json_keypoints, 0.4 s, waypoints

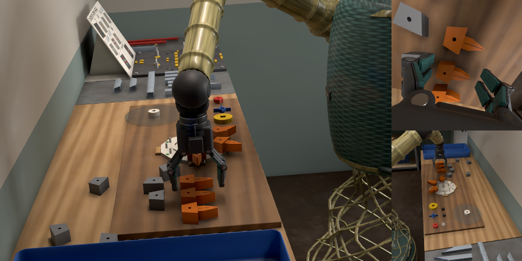R 587 389 64, 0 0 -100, -100 -6 0, 97. Camera 557 1701 704, 2 -93 -36, -100 0 -6
{"arm": {"points": [587.1, 390.0, 184.1, 645.5, 393.2, 64.1, 528.6, 385.8, 64.2]}}

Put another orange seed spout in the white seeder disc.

{"arm": {"points": [587.5, 390.0, 156.7, 646.7, 393.4, 37.1, 529.7, 387.5, 36.4]}}
